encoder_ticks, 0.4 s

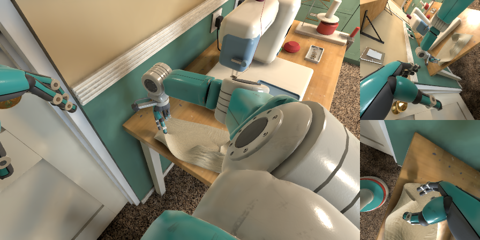R joints 31 53 -31 75 60 -85 39, 302 -293 808, -54 35 -76, 64 -42 -65, 43, tips 10 5 82, 16 59 83, 4 57 83, -7 27 44, -14 26 39. L joints 92 13 -53 115 87 -91 26, 247 -67 1109, 0 0 -100, -26 97 0, 63, tips 10 8 81, 14 -69 82, 3 -70 83, -8 -70 80, -19 -69 68. Torso joints 374. Head -55 52. Camera 82 -64 1257, 35 -50 -79, -82 -57 0
2396,2646,1693,2905,2725,1082,2489,43,10,5,82,16,59,83,4,57,83,-7,27,44,-14,26,39,3100,2191,1442,3359,3037,1017,2344,63,10,8,81,14,-69,82,3,-70,83,-8,-70,80,-19,-69,68,374,1422,2640

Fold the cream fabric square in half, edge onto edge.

2388,2627,1686,2879,2716,1105,2480,44,10,4,82,16,58,83,4,58,83,-7,27,43,-14,26,39,3100,2191,1442,3359,3037,1017,2344,63,10,8,81,14,-69,82,3,-70,83,-8,-70,80,-19,-69,68,374,1421,2638
